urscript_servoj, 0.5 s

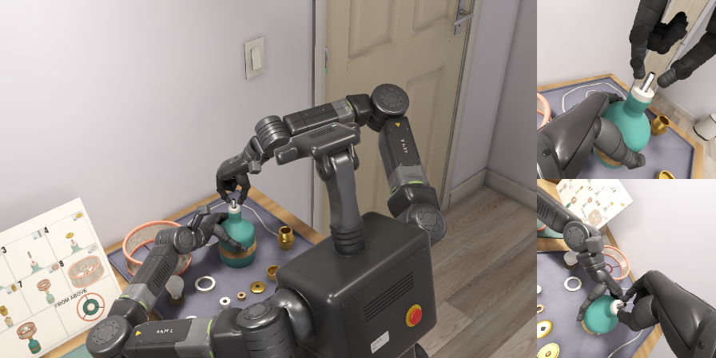R joints 135 33 -99 110 91 -61 46, 498 -23 955, 1 0 -100, 81 59 0, 7, tips 15 31 124, 15 62 125, 7 44 74, -10 40 66, -22 39 59. L joints 81 40 -73 105 99 -37 38, 494 -32 835, -41 -71 -57, -86 50 -1, 96, tips 16 9 122, 21 -106 123, 4 -99 126, -12 -100 122, -28 -99 105. Torso joints 138. Base. Camera -534 694 1910, 63 -51 -58, -65 -76 -3
servoj([2.3500, 0.5724, -1.7311, 1.9245, 1.5896, -1.0677, 0.7982]) # right
rq_move(236) # right
set_thumb([0.015, 0.031, 0.124]) # right
set_index([0.015, 0.062, 0.125]) # right
set_middle([0.007, 0.044, 0.074]) # right
set_ring([-0.010, 0.040, 0.066]) # right
set_little([-0.022, 0.039, 0.059]) # right
servoj([1.4133, 0.7035, -1.2720, 1.8239, 1.7335, -0.6381, 0.6645]) # left
rq_move(0) # left
set_thumb([0.016, 0.009, 0.122]) # left
set_index([0.021, -0.106, 0.123]) # left
set_middle([0.004, -0.099, 0.126]) # left
set_ring([-0.012, -0.100, 0.122]) # left
set_little([-0.028, -0.099, 0.105]) # left
set_torso([0.138])
set_base([0.000, 0.000, 0.0000])

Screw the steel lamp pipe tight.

servoj([1.9664, 0.5218, -1.3311, 1.5645, 2.0433, -1.3295, -0.5482]) # right
rq_move(241) # right
set_thumb([0.015, 0.033, 0.124]) # right
set_index([0.015, 0.060, 0.125]) # right
set_little([-0.021, 0.039, 0.060]) # right
servoj([1.4133, 0.7025, -1.2736, 1.8227, 1.7338, -0.6390, 0.6660]) # left
rq_move(39) # left
set_thumb([0.015, 0.007, 0.123]) # left
set_index([0.021, -0.102, 0.124]) # left
set_middle([0.004, -0.093, 0.125]) # left
set_ring([-0.012, -0.097, 0.123]) # left
set_little([-0.027, -0.099, 0.105]) # left
set_base([0.000, 0.000, -0.0002])
